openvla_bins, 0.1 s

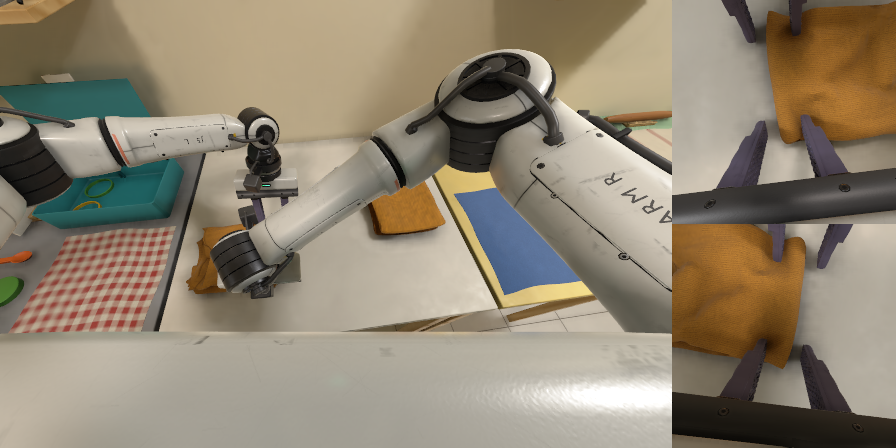R -144 123 518, -12 30 95, 99 -6 15, 46. L -157 14 588, -5 73 68, -99 6 -14, 46. Base. Head 0 57. Camera 1322, 0 -54 -84

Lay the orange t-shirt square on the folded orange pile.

127 128 128 128 129 128 81 127 128 128 128 128 128 81 128 128 128 128 128
